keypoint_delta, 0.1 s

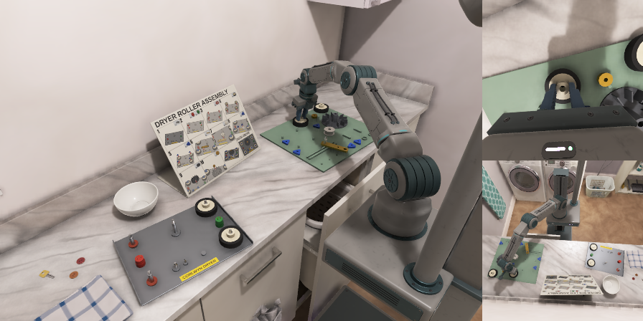R 259 776 1413, -9 98 18, 87 -1 49, 24. Base. Camera 821, -2 59 81, 100 4 0

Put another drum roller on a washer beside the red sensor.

R499476499522500512480501488 B500500500
